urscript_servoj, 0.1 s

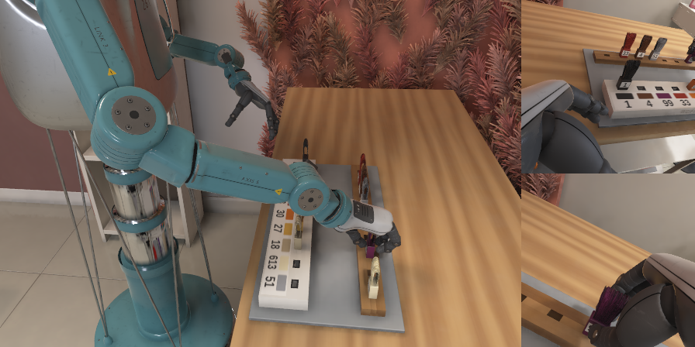R joints 25 43 -43 64 50 -20 30, 527 -360 55, 16 30 -94, 97 -22 10, 14, tips 16 34 123, 21 62 124, 4 64 125. L joints -4 28 -29 104 55 -44 32, 316 66 98, -27 -75 -60, -95 13 27, 96, tips 15 12 123, 21 -106 124, 4 -106 125. Torso joints 479. Base. Camera 309 -988 620, 2 85 -53, 100 -5 -3
servoj([0.4405, 0.7430, -0.7440, 1.1239, 0.8803, -0.3454, 0.5245]) # right
rq_move(217) # right
set_thumb([0.016, 0.034, 0.123]) # right
set_index([0.021, 0.062, 0.124]) # right
set_middle([0.004, 0.064, 0.125]) # right
servoj([-0.0711, 0.4927, -0.5014, 1.8113, 0.9661, -0.7673, 0.5642]) # left
rq_move(0) # left
set_thumb([0.015, 0.012, 0.123]) # left
set_index([0.021, -0.106, 0.124]) # left
set_middle([0.004, -0.106, 0.125]) # left
set_torso([0.479])
set_base([0.000, 0.000, 0.0000])

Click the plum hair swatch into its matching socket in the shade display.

servoj([0.4464, 0.7268, -0.7554, 1.0912, 0.8922, -0.3246, 0.5069]) # right
rq_move(219) # right
set_thumb([0.015, 0.032, 0.124]) # right
set_index([0.021, 0.060, 0.125]) # right
set_middle([0.004, 0.061, 0.126]) # right
servoj([-0.0711, 0.4927, -0.5015, 1.8110, 0.9670, -0.7670, 0.5635]) # left
